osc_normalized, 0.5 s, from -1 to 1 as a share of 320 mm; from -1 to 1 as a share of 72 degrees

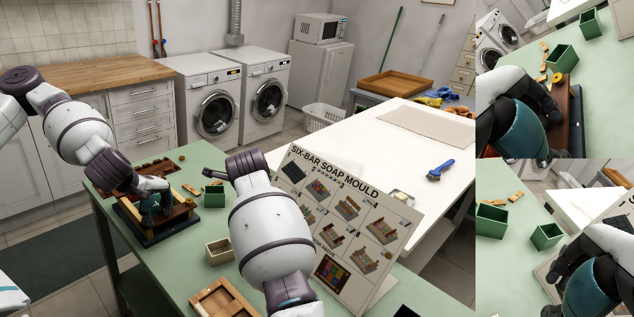R 723 -311 133, 0 0 -100, 98 21 0, 31, tips 21 32 153, 33 83 155, 9 84 154. L 586 -73 92, 0 0 -100, -99 -14 0, 42, tips 23 -27 153, 34 -89 154, 9 -90 154. Base. Camera 116 -646 728, 72 46 -52, 56 -83 4

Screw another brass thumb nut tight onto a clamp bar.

[0.000, 0.000, 0.000, 0.000, 0.000, 0.000, 0.47, 0.000, 0.000, 0.000, 0.000, 0.000, 0.000, 0.000, 0.000, 0.000, 0.005, 0.123, -0.002, 0.000, 0.000, 0.000, 0.30, -0.007, 0.000, -0.001, 0.000, 0.000, 0.000, 0.000, 0.000, 0.000, 0.000, 0.000, 0.000]
